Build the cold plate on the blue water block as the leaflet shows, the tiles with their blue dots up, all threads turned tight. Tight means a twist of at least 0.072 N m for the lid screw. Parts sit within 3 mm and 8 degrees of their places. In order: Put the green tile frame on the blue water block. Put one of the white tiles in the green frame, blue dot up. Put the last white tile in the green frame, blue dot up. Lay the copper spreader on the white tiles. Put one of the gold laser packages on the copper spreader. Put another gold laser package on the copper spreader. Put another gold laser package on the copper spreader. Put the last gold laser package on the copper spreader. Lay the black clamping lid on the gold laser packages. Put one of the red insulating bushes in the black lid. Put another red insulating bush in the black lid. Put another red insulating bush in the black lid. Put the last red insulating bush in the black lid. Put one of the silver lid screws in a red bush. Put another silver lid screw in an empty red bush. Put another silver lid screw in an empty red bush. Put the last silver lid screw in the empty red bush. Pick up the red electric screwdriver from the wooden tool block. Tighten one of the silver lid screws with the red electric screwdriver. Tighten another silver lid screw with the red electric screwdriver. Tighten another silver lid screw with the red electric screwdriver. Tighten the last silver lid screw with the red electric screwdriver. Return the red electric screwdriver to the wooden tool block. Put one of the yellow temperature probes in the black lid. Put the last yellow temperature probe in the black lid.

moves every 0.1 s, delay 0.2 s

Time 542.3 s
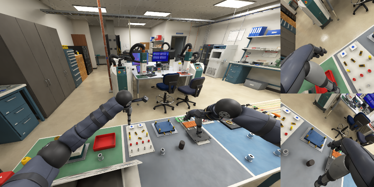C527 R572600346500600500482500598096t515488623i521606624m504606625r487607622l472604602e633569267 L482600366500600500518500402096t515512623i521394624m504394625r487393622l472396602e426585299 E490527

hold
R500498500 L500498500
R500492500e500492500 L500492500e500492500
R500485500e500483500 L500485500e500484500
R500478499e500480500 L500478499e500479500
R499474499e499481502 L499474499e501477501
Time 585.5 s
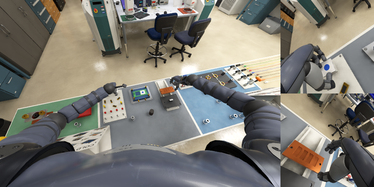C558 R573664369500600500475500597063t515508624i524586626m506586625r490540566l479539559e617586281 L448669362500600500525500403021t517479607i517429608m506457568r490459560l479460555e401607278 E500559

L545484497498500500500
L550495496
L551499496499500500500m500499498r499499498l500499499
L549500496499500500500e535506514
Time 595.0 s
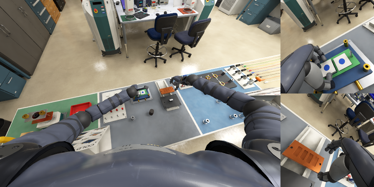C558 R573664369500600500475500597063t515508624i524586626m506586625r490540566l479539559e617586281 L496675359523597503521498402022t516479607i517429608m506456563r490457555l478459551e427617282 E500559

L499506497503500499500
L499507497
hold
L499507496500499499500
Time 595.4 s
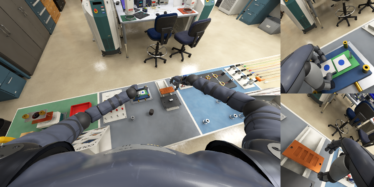C558 R573664369500600500475500597063t515508624i524586626m506586625r490540566l479539559e617586281 L496675359525597508520503402022t516479607i517429608m506456563r490457555l478459551e426617281 E500559

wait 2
L499504496
L499501497
L499499497
L499497497
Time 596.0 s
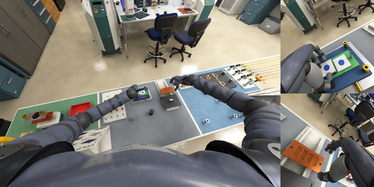C558 R573664369500600500475500597063t515508624i524586626m506586625r490540566l479539559e617586281 L496675359525597507520502402022t516479607i517429608m506456563r490457555l478459551e426617281 E500559

L499497498
hold
hold
hold
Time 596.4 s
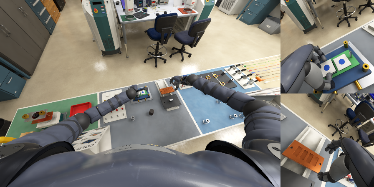C558 R573664369500600500475500597063t515508624i524586626m506586625r490540566l479539559e617586281 L496674358525596508521502402022t516479607i517429608m506456563r490457556l478459552e425618280 E500559

hold
L501499500498500505500
L501499500495500510500
L502500501494500512500
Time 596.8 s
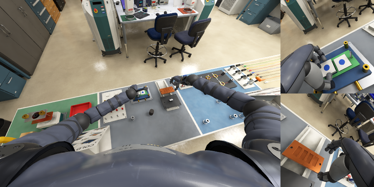C558 R573664369500600500475500597063t515508624i524586626m506586625r490540566l479539559e617586281 L496674358523597507521502402022t516479607i517430608m506456563r490457556l478459552e426617281 E500559

L502501501495501511500
L501500501497501507500
hold
hold
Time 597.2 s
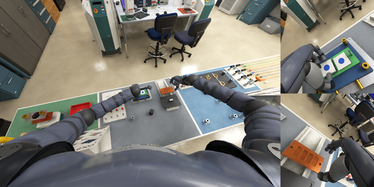C558 R573664369500600500476500597063t515508624i524586626m506586625r490540566l479539559e616586281 L496674358508600500520498402022t516479607i517430608m506456563r490457556l478459552e432616285 E500559

hold
L500500500501500500500
L500501500
L499502500501500501500
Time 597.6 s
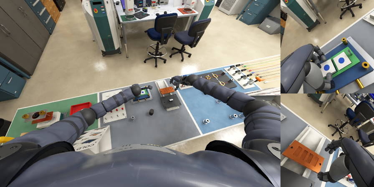C558 R573664369500600500475500597063t515508624i524586626m506586625r490540566l479539559e617586281 L496674358508600500520499402022t516479607i517429608m506456563r490457556l478459552e432616286 E500559

L499501501
L500501500502500500500
L500502500503501500500
L500503500503501501500
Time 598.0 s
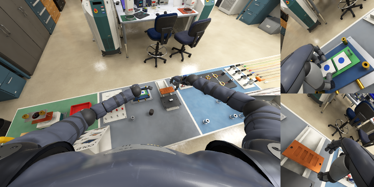C558 R573664369500600500475500597063t515508624i524586626m506586625r490540566l479539559e617586281 L496675358507600502520501402022t516479607i517430608m506456563r490457556l478459552e432616285 E500559

L500503500
L500503500501500504500e503498504
L500503500500499507500
L500503500499499507500
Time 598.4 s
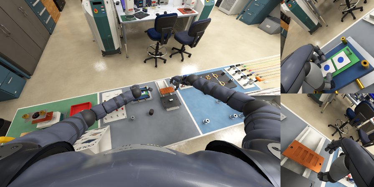C558 R573664369500600500475500597063t515508624i524586626m506586625r490540566l479539559e617586281 L496676358504600505519504402022t517479607i517429608m506456563r490457556l478459552e432616285 E500559

L500504500499499507500
hold
hold
hold
